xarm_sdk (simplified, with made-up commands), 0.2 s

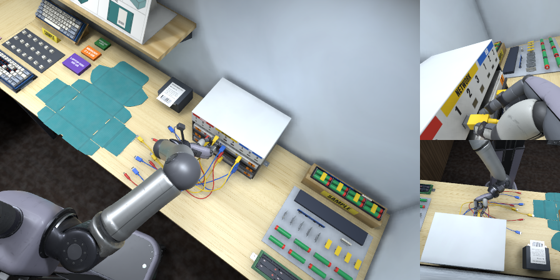R 550 -317 188, 89 -27 -38, -32 -94 -9, 2, tips 9 29 104, 13 48 106, 5 38 53, -8 36 47. Base. Camera 81 -424 1130, 44 12 -89, 36 -93 5
arm.set_servo_cartesian([549.9, -316.6, 188.4, -166.8, -67.2, -31.1])
arm.set_gripper_position(19)
arm.move_thumb(9.2, 28.6, 103.8)
arm.move_index(13.2, 48.1, 106.5)
arm.move_middle(5.4, 38.0, 52.5)
arm.move_ring(-8.2, 36.0, 46.9)
base.move(0.0, 0.0, 0.0)

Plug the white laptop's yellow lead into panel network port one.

arm.set_servo_cartesian([556.3, -317.6, 189.1, -166.2, -67.9, -31.6])
arm.set_gripper_position(0)
arm.move_thumb(17.2, 63.1, 86.0)
arm.move_index(21.8, 10.3, 82.7)
arm.move_middle(5.5, 38.0, 52.4)
